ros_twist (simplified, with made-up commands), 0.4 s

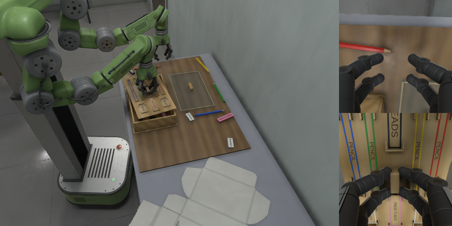R 402 9 124, 0 0 -100, 92 40 0, 8, tips 19 -12 146, 18 11 146, -18 10 146, -18 -12 146. L 453 333 91, 0 0 -100, 96 27 0, 36, tips 19 26 146, 18 -26 146, -18 -26 146, -18 26 146. Base. Camera 527 -892 964, -2 67 -74, 100 2 0

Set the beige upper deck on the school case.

right_twist: {linear: {x: 0.000, y: 0.001, z: -0.007}, angular: {x: 0.00, y: 0.00, z: 0.00}}
right_gripper: {position: 0.000}
right_thumb: {thumb_x: 0.000, thumb_y: 0.000, thumb_z: 0.000}
right_index: {index_x: 0.000, index_y: 0.000, index_z: 0.000}
right_middle: {middle_x: 0.000, middle_y: 0.000, middle_z: 0.000}
right_ring: {ring_x: 0.000, ring_y: 0.000, ring_z: 0.000}
left_twist: {linear: {x: 0.002, y: 0.001, z: -0.001}, angular: {x: 0.00, y: 0.00, z: 0.00}}
left_gripper: {position: 0.037}
left_thumb: {thumb_x: 0.000, thumb_y: 0.000, thumb_z: 0.000}
left_index: {index_x: 0.000, index_y: 0.000, index_z: 0.000}
left_middle: {middle_x: 0.000, middle_y: 0.000, middle_z: 0.000}
left_ring: {ring_x: 0.000, ring_y: 0.000, ring_z: 0.000}
cmd_vel: {linear: {x: 0.000, y: 0.000}, angular: {z: 0.000}}
